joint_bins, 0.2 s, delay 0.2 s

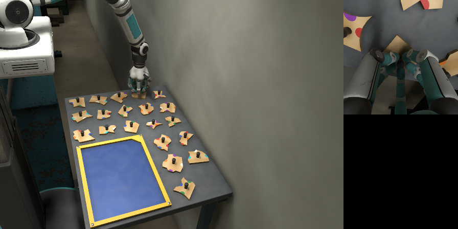R joints -31 78 75 0 27 -114, 549 300 875, 0 -1 -100, -83 56 0, 21, tips 0 -19 146, 17 -6 146, 11 15 146, -11 15 146, -17 -6 146. Torso joints 966. Base. Camera 219 -977 1751, 31 73 -62, 94 -32 9

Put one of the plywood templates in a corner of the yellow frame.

128 128 129 128 128 128 0 128 130 128 127 128 128 127 127 128 129 127 128 129 128 128 128 128 128 128
